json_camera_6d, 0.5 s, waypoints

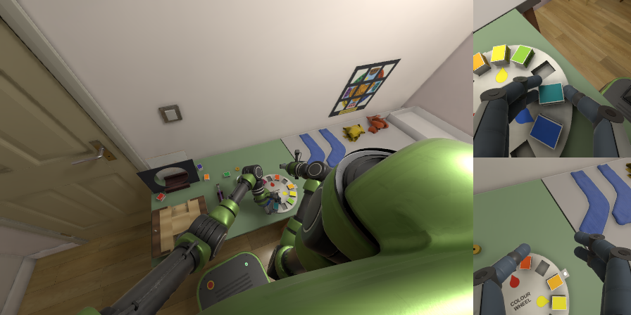R 290 38 817, 21 -10 97, 98 -4 -22, 60, tips 0 -39 145, 12 38 147, -12 38 147. L 203 249 811, 70 53 48, -36 84 -40, 29, tips 0 23 146, 12 -22 147, -12 -24 147. Base. Camera 1610, 0 -61 -79
{"right": {"position": [0.290, 0.038, 0.817], "rotation": [-0.059, -0.994, -0.091, 0.976, -0.039, -0.216], "gripper": 0.060, "thumb": [0.000, -0.039, 0.145], "index": [0.012, 0.038, 0.147], "middle": [-0.012, 0.038, 0.147]}, "left": {"position": [0.203, 0.249, 0.811], "rotation": [0.619, -0.105, -0.779, -0.360, 0.843, -0.399], "gripper": 0.029, "thumb": [0.000, 0.023, 0.146], "index": [0.012, -0.022, 0.147], "middle": [-0.012, -0.024, 0.147]}, "base": [0.000, 0.000, 0.000]}

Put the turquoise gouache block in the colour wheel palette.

{"right": {"position": [0.289, 0.038, 0.818], "rotation": [-0.060, -0.994, -0.091, 0.976, -0.039, -0.216], "gripper": 0.046, "thumb": [0.000, -0.033, 0.145], "index": [0.012, 0.033, 0.146], "middle": [-0.012, 0.033, 0.146]}, "left": {"position": [0.203, 0.250, 0.812], "rotation": [0.620, -0.103, -0.778, -0.360, 0.843, -0.399], "gripper": 0.035, "thumb": [0.000, 0.027, 0.146], "index": [0.012, -0.026, 0.147], "middle": [-0.012, -0.028, 0.147]}, "base": [0.000, 0.000, 0.000]}
